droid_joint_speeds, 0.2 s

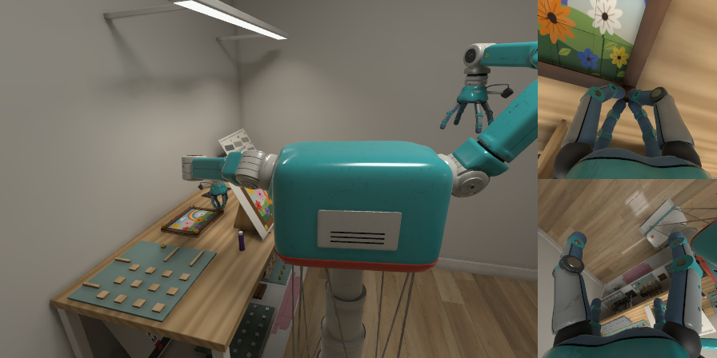R joints 18 146 1 107 -31 93 105, 278 -395 464, 0 0 -100, 0 100 0, 126, tips 0 -73 123, 72 0 123, 0 72 123, -72 0 123. L joints 50 70 -61 64 -91 74 54, 482 557 41, 0 0 -100, 63 78 0, 9, tips 0 10 121, 14 0 122, 0 -12 122, -11 0 122. Torso joints 522. Base. Camera -747 111 654, 93 15 -35, 14 -99 -4

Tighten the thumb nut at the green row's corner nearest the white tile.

[0.00, 0.00, -0.01, 0.00, 0.00, 0.00, 0.00, 0.00, 0.000, 0.000, 0.000, 0.000, 0.000, 0.000, 0.000, 0.000, 0.000, 0.000, 0.000, 0.000, 0.04, -0.04, -0.02, -0.07, 0.01, 0.06, -2.16, 1.00, 0.000, 0.007, 0.008, 0.001, 0.000, 0.004, 0.000, -0.003, 0.005, -0.004, 0.000, 0.006, 0.000, 0.000, 0.000, 0.00]
